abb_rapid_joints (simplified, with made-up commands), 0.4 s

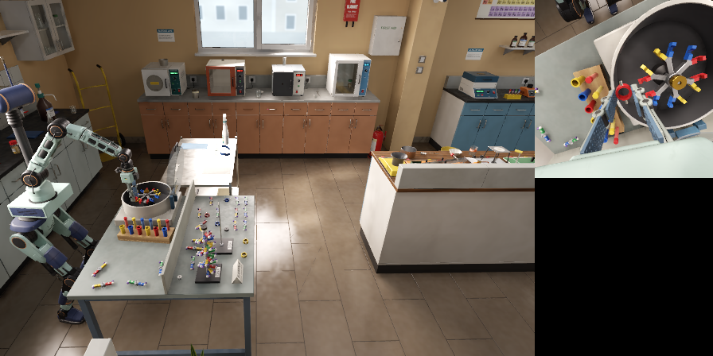R joints -9 32 0 93 0 54 11, 550 77 208, 1 -1 -100, 4 100 -1, 33. Torso joints 340. Base. Camera 1450 -1583 1351, -4 86 -51, 100 6 1
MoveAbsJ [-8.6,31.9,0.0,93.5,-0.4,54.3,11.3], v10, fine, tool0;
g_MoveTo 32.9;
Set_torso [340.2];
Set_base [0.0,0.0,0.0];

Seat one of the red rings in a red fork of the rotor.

MoveAbsJ [-11.7,38.4,2.3,86.8,-1.5,54.4,9.7], v200, fine, tool0;
g_MoveTo 27.3;
